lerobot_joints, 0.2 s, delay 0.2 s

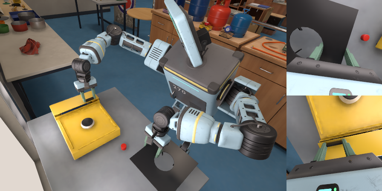R joints -23 124 44 90 117 -71 -60, 541 -390 122, 2 14 -99, 99 -14 0, 50. L joints 137 26 -108 109 -90 73 80, 503 84 99, 20 -1 -98, -3 -100 0, 64. Torso joints 360. Base. Camera 860 307 792, -57 -49 -66, -70 71 8
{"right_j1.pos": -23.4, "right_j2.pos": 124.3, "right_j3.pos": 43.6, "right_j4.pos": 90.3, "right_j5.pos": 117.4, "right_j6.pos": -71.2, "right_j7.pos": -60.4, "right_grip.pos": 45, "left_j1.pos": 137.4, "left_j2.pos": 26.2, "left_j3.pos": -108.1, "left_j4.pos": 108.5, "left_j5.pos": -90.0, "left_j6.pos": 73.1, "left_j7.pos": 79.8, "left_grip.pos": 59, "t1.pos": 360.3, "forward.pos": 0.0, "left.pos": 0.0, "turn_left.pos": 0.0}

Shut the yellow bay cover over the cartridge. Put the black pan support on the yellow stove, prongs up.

{"right_j1.pos": -24.2, "right_j2.pos": 125.0, "right_j3.pos": 42.9, "right_j4.pos": 91.2, "right_j5.pos": 116.1, "right_j6.pos": -69.7, "right_j7.pos": -59.1, "right_grip.pos": 43, "left_j1.pos": 138.4, "left_j2.pos": 26.2, "left_j3.pos": -107.2, "left_j4.pos": 108.3, "left_j5.pos": -88.8, "left_j6.pos": 74.4, "left_j7.pos": 79.2, "left_grip.pos": 50, "t1.pos": 360.4, "forward.pos": -0.1, "left.pos": 0.2, "turn_left.pos": 0.0}
